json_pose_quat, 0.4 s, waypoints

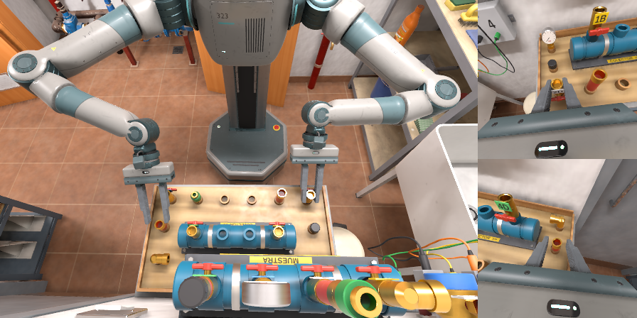R 703 -231 89, 76 8 -64, 10 -99 0, 46. L 615 227 64, 74 2 -67, 3 -100 0, 28. Base. Camera 835 49 796, -43 -6 -90, -5 100 -4
{"right": {"position": [0.703, -0.231, 0.089], "rotation": [0.022, -0.905, -0.047, -0.422], "gripper": 0.046}, "left": {"position": [0.615, 0.227, 0.064], "rotation": [0.005, -0.914, -0.016, -0.406], "gripper": 0.028}, "base": [0.000, 0.000, 0.000]}

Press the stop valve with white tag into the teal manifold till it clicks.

{"right": {"position": [0.702, -0.231, 0.089], "rotation": [0.022, -0.905, -0.047, -0.423]}, "left": {"position": [0.625, 0.205, 0.140], "rotation": [0.005, -0.913, -0.016, -0.407], "gripper": 0.000}}
